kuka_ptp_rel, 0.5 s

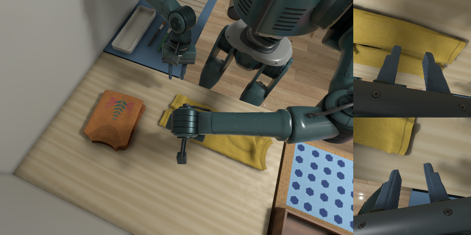R joints 93 53 -108 139 -113 74 50, 334 -158 116, 22 8 -97, 63 -77 8, 34. L joints 90 9 -103 67 -71 83 -109, 484 5 110, -24 -6 -97, 27 -96 0, 33. Torso joints 399. Base. Camera 659 84 684, -31 -22 -93, -61 79 1

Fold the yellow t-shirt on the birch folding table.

R: PTP_REL {A1 -4.95, A2 -5.80, A3 -0.55, A4 -1.28, A5 -8.52, A6 0.66, A7 22.03}
L: PTP_REL {A1 -3.81, A2 -11.71, A3 0.90, A4 -16.58, A5 1.42, A6 2.24, A7 -4.39}
L: GRIP(30.4)
